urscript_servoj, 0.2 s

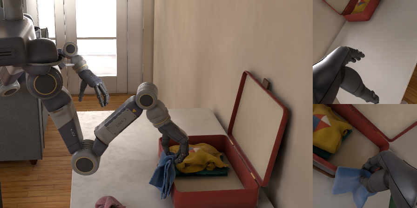R joints 7 27 18 110 -3 -107 -12, 451 -328 141, -13 4 -99, 96 -25 -14, 4, tips 17 42 122, 22 62 126, 3 61 126, -13 55 122, -27 55 109. L joints 100 48 -80 111 79 -86 -45, 360 313 122, 0 0 -100, -65 76 0, 96, tips 15 13 123, 21 -106 124, 4 -107 125, -13 -107 121, -28 -104 102. Torso joints 551. Base. Camera -143 -1621 858, 36 86 -35, 93 -38 2
servoj([0.1147, 0.4692, 0.3157, 1.9258, -0.0550, -1.8721, -0.2026]) # right
rq_move(243) # right
set_thumb([0.017, 0.042, 0.122]) # right
set_index([0.022, 0.062, 0.126]) # right
set_middle([0.003, 0.061, 0.126]) # right
set_ring([-0.013, 0.055, 0.122]) # right
set_little([-0.027, 0.055, 0.109]) # right
servoj([1.7427, 0.8375, -1.3876, 1.9445, 1.3845, -1.5065, -0.7910]) # left
rq_move(0) # left
set_thumb([0.015, 0.013, 0.123]) # left
set_index([0.021, -0.106, 0.124]) # left
set_middle([0.004, -0.107, 0.125]) # left
set_ring([-0.013, -0.107, 0.121]) # left
set_little([-0.028, -0.104, 0.102]) # left
set_torso([0.551])
set_base([0.000, 0.000, 0.0000])

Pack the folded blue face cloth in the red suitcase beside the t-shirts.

servoj([0.1217, 0.5149, 0.3036, 1.8317, -0.0769, -1.8474, -0.2031]) # right
rq_move(255) # right
set_thumb([0.020, 0.071, 0.106]) # right
set_index([0.020, 0.040, 0.117]) # right
set_middle([0.004, 0.048, 0.120]) # right
set_ring([-0.013, 0.053, 0.121]) # right
set_base([0.000, 0.000, -0.0002])
